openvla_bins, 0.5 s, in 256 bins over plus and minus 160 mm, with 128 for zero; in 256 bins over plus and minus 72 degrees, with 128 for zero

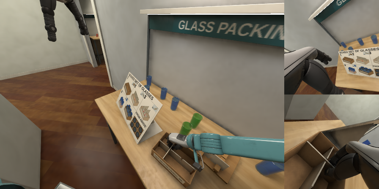R 164 284 547, -3 74 67, -74 -47 49, 1, tips 15 40 124, 21 56 125, 5 55 125. L -215 -184 301, 0 78 62, -28 60 -75, 96, tips 15 12 123, 21 -106 124, 4 -106 125. Base. Camera 617, 0 -78 -62

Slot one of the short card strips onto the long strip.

128 128 128 128 128 128 39 128 122 128 128 133 128 128 133 128 128 128 128 128 128 128 255 128 128 128 128 128 128 128 128 128 128 128 128
